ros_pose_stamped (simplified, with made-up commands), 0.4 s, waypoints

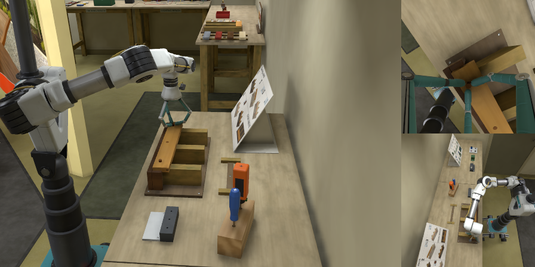R 444 246 85, 0 0 -100, 47 -88 0, 16, tips 0 -14 167, 12 7 168, -13 7 168. Base. Camera 639 -1232 815, -5 89 -45, 100 4 -2
pose: {position: {x: 0.4442, y: 0.2459, z: 0.0846}, orientation: {x: 0.970, y: 0.244, z: -0.001, w: 0.001}}
gripper: {position: 0.0159}
thumb: {thumb_x: 0.0000, thumb_y: -0.0140, thumb_z: 0.1674}
index: {index_x: 0.0124, index_y: 0.0073, index_z: 0.1676}
middle: {middle_x: -0.0127, middle_y: 0.0071, middle_z: 0.1676}
base: {forward: 0.0000, left: 0.0000, turn_left: 0.000}

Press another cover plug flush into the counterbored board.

pose: {position: {x: 0.4434, y: 0.2446, z: 0.0917}, orientation: {x: 0.970, y: 0.244, z: -0.001, w: 0.001}}
gripper: {position: 0.0165}
thumb: {thumb_x: 0.0000, thumb_y: -0.0147, thumb_z: 0.1674}
index: {index_x: 0.0126, index_y: 0.0072, index_z: 0.1675}
middle: {middle_x: -0.0122, middle_y: 0.0069, middle_z: 0.1675}
base: {forward: -0.0001, left: 0.0000, turn_left: 0.000}
